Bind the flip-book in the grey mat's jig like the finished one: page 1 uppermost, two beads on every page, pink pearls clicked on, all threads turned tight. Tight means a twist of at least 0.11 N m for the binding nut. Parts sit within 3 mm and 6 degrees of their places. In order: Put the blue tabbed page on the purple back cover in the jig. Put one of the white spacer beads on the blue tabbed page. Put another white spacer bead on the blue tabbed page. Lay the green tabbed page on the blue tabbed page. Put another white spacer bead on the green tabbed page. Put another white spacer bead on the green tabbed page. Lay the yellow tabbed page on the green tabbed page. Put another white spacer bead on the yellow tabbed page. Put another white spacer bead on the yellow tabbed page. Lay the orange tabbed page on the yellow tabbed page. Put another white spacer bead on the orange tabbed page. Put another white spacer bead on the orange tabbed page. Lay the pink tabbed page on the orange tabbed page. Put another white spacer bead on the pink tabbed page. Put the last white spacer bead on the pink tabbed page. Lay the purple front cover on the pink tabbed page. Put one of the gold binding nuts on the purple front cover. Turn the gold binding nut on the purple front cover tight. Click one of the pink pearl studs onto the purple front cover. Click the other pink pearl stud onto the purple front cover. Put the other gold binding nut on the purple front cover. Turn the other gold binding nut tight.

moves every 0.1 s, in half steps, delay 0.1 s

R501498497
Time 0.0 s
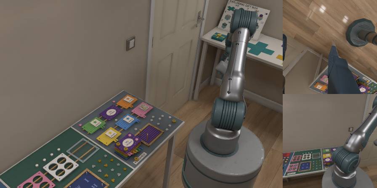C538 R637762630500600499469499405090e618638558

R489492492
R470482483500502500500
R443474472
R420472462500504500497
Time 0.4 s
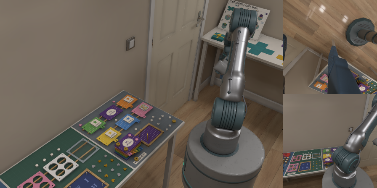C538 R631760627500600499468499405090e614635555

R404474455498504501500
R398478452498506501500
R398480452499506503500
R398482452497506504496
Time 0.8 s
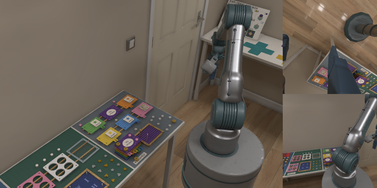C538 R610756618500600499464499407087e604628548

R398482452497506504500
R398484452497506504500
R397484450499506503500
R397484450497506502496
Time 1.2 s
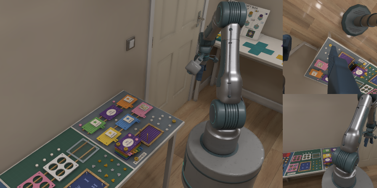C538 R589753609499600498460498408083e595623540

R397484450497508502500
R398486452497508504500
R398486452497506504500
R397486450497506504496
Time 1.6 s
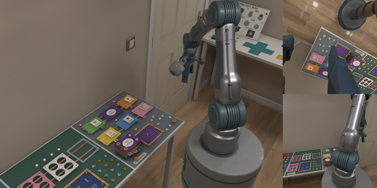C538 R568750599498600496455496411079e587620534

R395486451497508504500
R397488450497508504500
R397488450497508504500
R397488450497508504496
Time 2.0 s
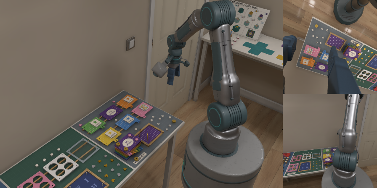C538 R546748589498600495450495413075e579619529

R395488451499508503500
R395488451499506503500
R395490451497506504500
R396490453497506504497
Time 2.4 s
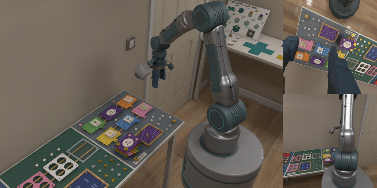C538 R525746580497600495446494416071e571619525

R396490453497506504500
R395492451497506504500
R395494451497506504500
R395494451497506504497
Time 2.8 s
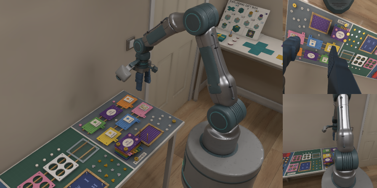C538 R503745570496600494442492419068e561622523

R398496452
R400498453499504503500
R416504460498504501500
R437508469
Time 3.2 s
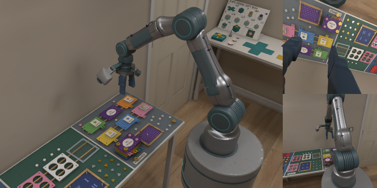C538 R483745561495600493440492421065e551626521

R462508482
hold
hold
R503498498
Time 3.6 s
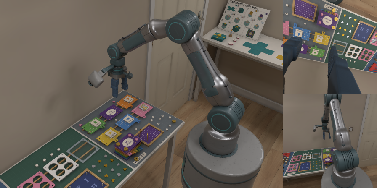C538 R478747559495600493439491421065e548628521

hold
hold
R503496496
R503496496
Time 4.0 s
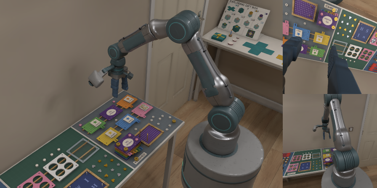C538 R478747559495600492440491421065e548628521

hold
hold
B500499500
B501491500
B502478500
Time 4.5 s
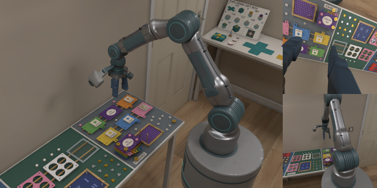C538 R478747559495600493440491421065e548628522

B503463500
B504451500
B505442500
B505438500
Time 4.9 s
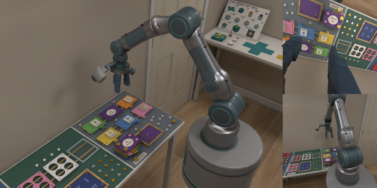C538 R482747574495600493440491421065e552628540

B505438500
B504443500
B504452500
B503465500
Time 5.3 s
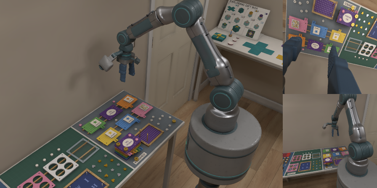C538 R488747599495600492440491421065e558628562

B502480500
hold
hold
hold
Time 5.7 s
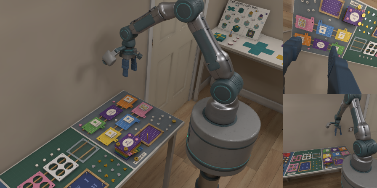C538 R489747605495600492440491421065e559628567

hold
hold
hold
hold
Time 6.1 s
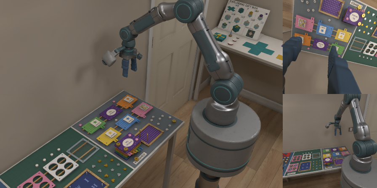C538 R489747606495600492440491421065e559628567

hold
hold
R502504499e495510503
R502512499e495518503
R503522496e497528502
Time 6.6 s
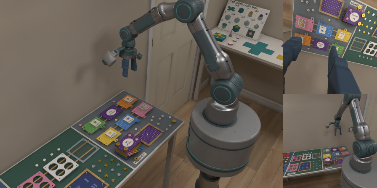C538 R489748606495600492440491421065e559629568

R503526496e497534502
R503534496e497542502
R502540499e495546503
R502550499e493550504
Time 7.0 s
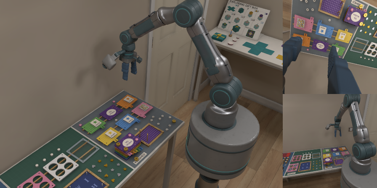C538 R489754605495600492440491421065e559637567

R502552499e491550505
R503546496e493548504
R503538496e497546502
R503536496e498546501
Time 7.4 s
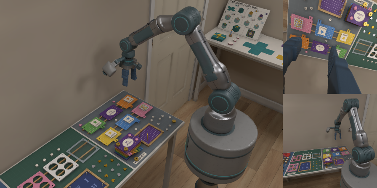C538 R489765606495600492440491421065e558646568

R501540497e497548502
R501542497e495548503
R502544499e495548503
R502540499e497548502
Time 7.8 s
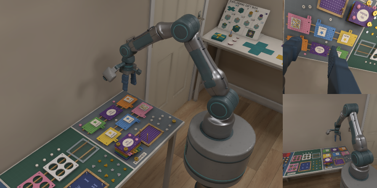C538 R489774605495600492440491421065e558655568

R502542499e497548502
R501540497e497546502
R503540496e497546502
R501540497e497546502
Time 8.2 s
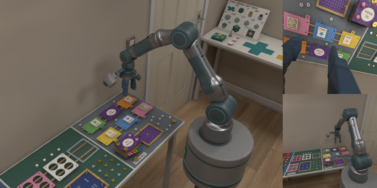C538 R489783606495600492440491421065e558664568

R502540499e497546502
R502540499e497546502
R503538498e498546501
R503542496e497548502
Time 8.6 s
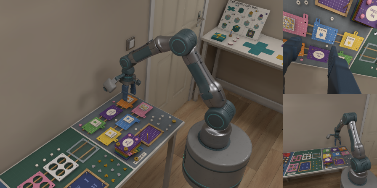C538 R489792606495600492440491421065e558673568

R501540497e497548502
R501542497e495548503
R502542499e495548503
R502542499e497546502
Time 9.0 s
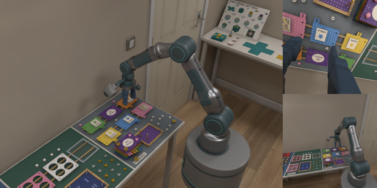C538 R489802605495600492440491421065e558682568

R502540499e497546502
R501540497e497546502
R501540497e497546502
R501540497e497546502
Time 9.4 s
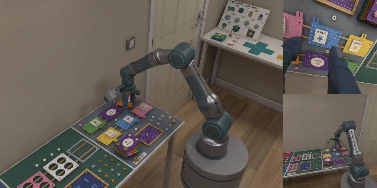C538 R489810605495600492440491421065e558691568

R502538499e498546501
R502540499e498548501
R502542499e497548502
R501542497e497548502
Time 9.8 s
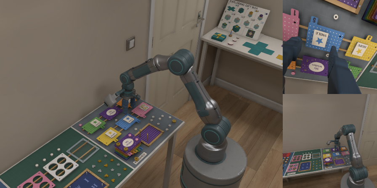C538 R489819606495600492440491421065e558700568

R501540497e497546502
R501536497e498544501
R502528499e502540499
R502520499e500532500
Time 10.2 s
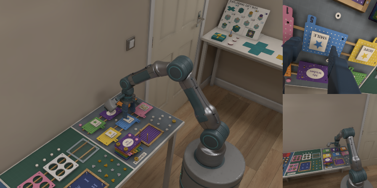C538 R489827605495600492440491421065e559709568

R502512499e498520501
hold
hold
hold
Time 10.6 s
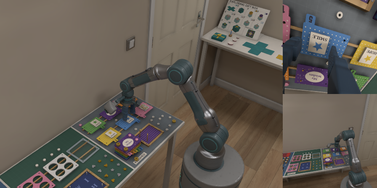C538 R489829605495600493440491421065e559711567

R506514499500502500494
R510528501500502500492
R510532501
R504524500
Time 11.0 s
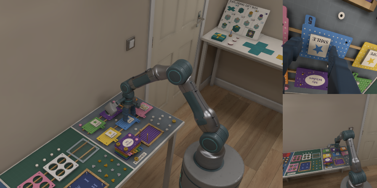C538 R490834606495600492439491421057e558712569

R502514499
R502508499
hold
hold
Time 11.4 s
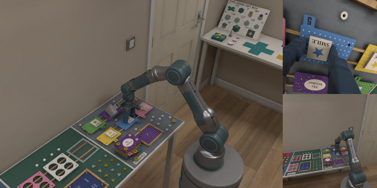C538 R490836606495600493439491421057e557713569

hold
R502500499501500502490
hold
hold
hold
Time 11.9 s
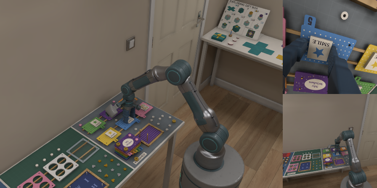C538 R491836606494600493439491421049e557713569

R501502497498500501500
R501502497498500501497
hold
hold
R501488497
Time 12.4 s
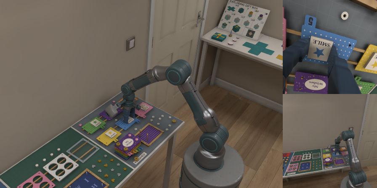C538 R491836606494600493439491421049e557713569

R503472496
R510452494
R523438487
R542432477
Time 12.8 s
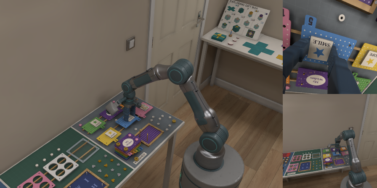C538 R492828605494600493439491421049e562709566

R560432469
R573440462
R580450458499502498500
R587462454
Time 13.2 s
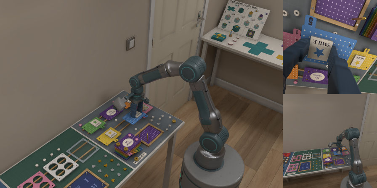C538 R506816598494600493439490422049e576699558

R588474453
R587492454
R578508459
R560520469
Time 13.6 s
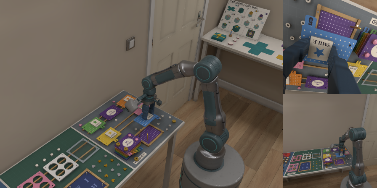C538 R523814589494600493438490422049e590694549

R540524478
R521518488
hold
hold
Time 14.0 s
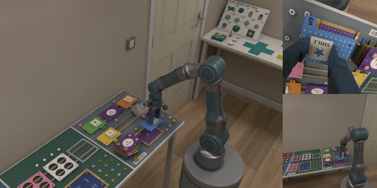C538 R529818586494600492438490422049e592693548

hold
hold
hold
R502496499
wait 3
R495498487
R487500473503502501500
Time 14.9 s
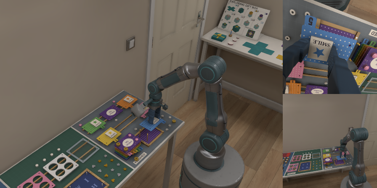C538 R528817586494600492438490422049e592693548

R485502465
R487502468
R490502478
R495502487
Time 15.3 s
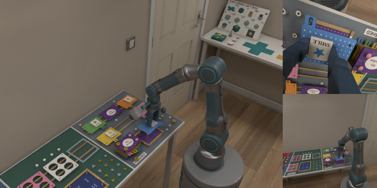C538 R525818580494600494438492422049e591693546

R499502494
R501502497
R502504499
R502504499
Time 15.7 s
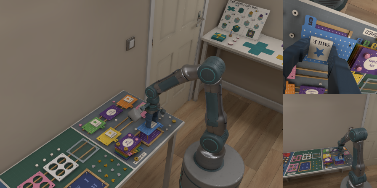C538 R525819579494600494438491422049e591693546

hold
hold
hold
R502502499
R502508499
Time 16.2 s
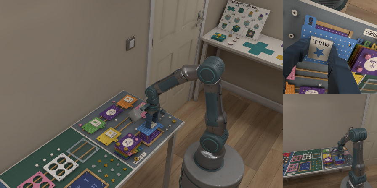C538 R525820579494600494438491422049e590693546

R502508499
R502506499
R502504499
R502504499
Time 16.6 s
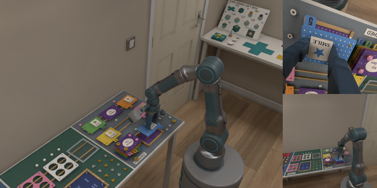C538 R525822579494600493438491422049e589693547

hold
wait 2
R503498498
R503496498
hold
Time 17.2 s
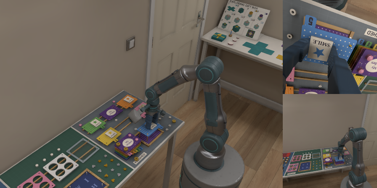C538 R525822579494600493438491422049e589694547

R502500499
R502502499
R502504499
hold
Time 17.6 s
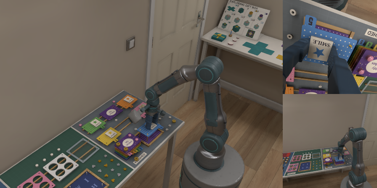C538 R525822579494600494438491422049e589694547

hold
hold
R502514499
R502530499
R502542499
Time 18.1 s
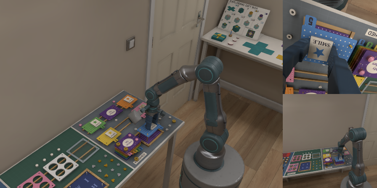C538 R525825579494600494438491422049e587694548

R502544499
R502542499
R502536499
R502522499
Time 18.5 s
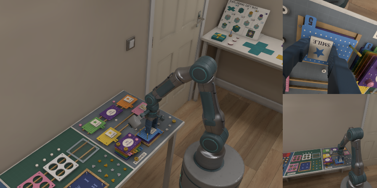C538 R525835579494600493438491422049e581697552

R501508497501500502510
hold
R498500497
hold
